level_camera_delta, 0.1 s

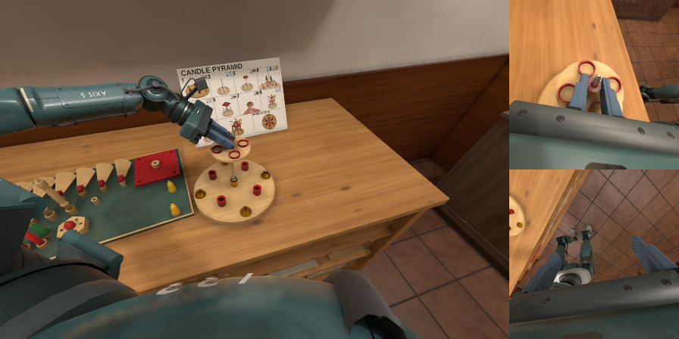R 402 23 138, 0 100 0, 92 0 -39, 110. L -68 344 442, 79 62 -2, -2 -1 -100, 19. Base. Head 23 46. Camera 557, 0 72 70, 100 0 0

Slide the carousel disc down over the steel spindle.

R500500500 L499536500500500500490 E499500
